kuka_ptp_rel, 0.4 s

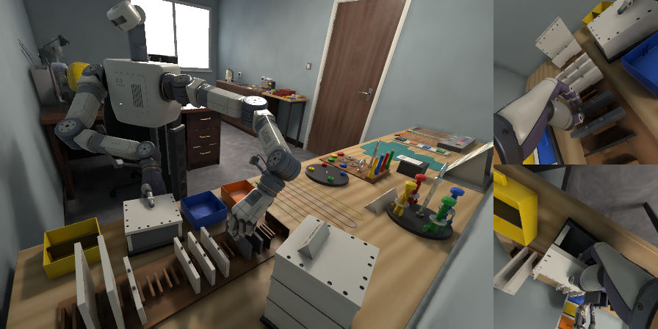R joints 57 -17 -95 75 8 -61 -111, 484 331 859, 76 65 2, 2 0 -100, 5, tips 12 35 125, 22 55 126, 4 55 127, -12 69 122, -28 71 109. L joints 62 79 -74 54 129 -65 -77, 492 635 867, 0 0 -100, -78 62 0, 16, tips 15 -31 124, 23 -62 125, 7 -62 126, -10 -40 66, -21 -39 59. Torso joints 660. Base. Camera 956 738 1314, -87 -21 -44, -27 96 8

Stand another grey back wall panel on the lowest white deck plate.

R: PTP_REL {A1 0.00, A2 0.03, A3 0.00, A4 0.07, A5 -0.02, A6 -0.03, A7 0.02}
R: GRIP(0.0)
L: PTP_REL {A1 -2.00, A2 -0.88, A3 -0.02, A4 -1.11, A5 1.42, A6 1.27, A7 -1.73}
L: GRIP(16.3)
